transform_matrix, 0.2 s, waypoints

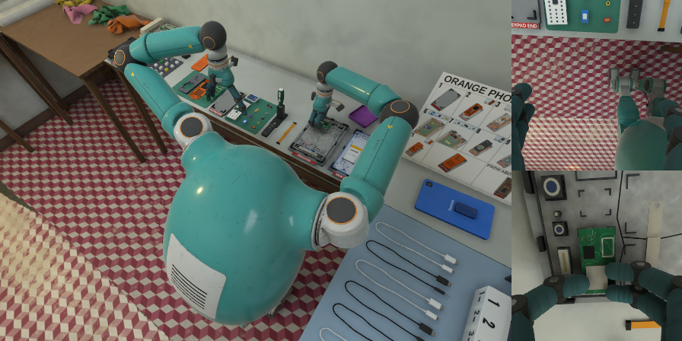R 538 45 13, 0 0 -100, -100 -1 0, 14, tips 0 -15 130, 12 15 131, -12 15 131. L 277 279 200, 0 0 -100, 0 -100 0, 126, tips 0 75 145, 12 -74 147, -12 -74 147. Base. Camera -213 -258 827, 42 38 -82, 59 -80 -6
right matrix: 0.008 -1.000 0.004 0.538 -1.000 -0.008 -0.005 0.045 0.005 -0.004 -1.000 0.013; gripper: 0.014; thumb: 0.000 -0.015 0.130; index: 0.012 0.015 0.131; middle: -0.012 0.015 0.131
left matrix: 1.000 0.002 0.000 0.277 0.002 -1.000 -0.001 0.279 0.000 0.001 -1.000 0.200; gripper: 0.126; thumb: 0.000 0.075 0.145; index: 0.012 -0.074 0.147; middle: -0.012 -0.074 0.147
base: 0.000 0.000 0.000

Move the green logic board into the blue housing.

right matrix: 0.008 -1.000 0.004 0.538 -1.000 -0.008 -0.004 0.033 0.004 -0.004 -1.000 0.021; gripper: 0.000; thumb: 0.000 -0.010 0.127; index: 0.012 0.012 0.129; middle: -0.012 0.012 0.129
